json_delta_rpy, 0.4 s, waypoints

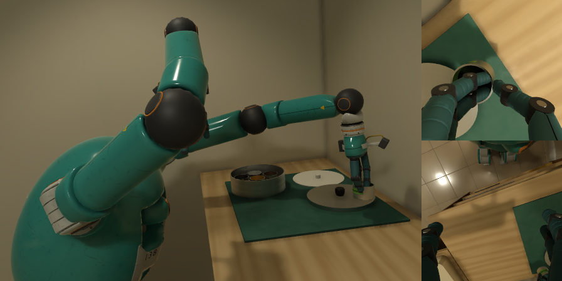R 299 -55 312, 0 0 -100, 0 100 0, 126, tips 0 -75 146, 12 74 147, -12 74 147. L 693 162 108, 10 -4 -99, -37 -93 0, 0, tips 0 8 144, 12 -8 146, -12 -8 146. Base. Camera 531 -819 476, -24 95 -21, 97 22 -10

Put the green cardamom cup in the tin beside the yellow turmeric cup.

{"right": {"position": {"x": -0.3, "y": 1.0, "z": 0.0}}, "left": {"position": {"x": -108.1, "y": 96.7, "z": 17.4}, "rotation": {"roll": -0.1, "pitch": 0.2, "yaw": 5.2}, "thumb": {"thumb_x": 0.0, "thumb_y": -24.0, "thumb_z": -14.0}, "index": {"index_x": 0.0, "index_y": 19.1, "index_z": -10.0}, "middle": {"middle_x": 0.0, "middle_y": 19.0, "middle_z": -10.0}}}
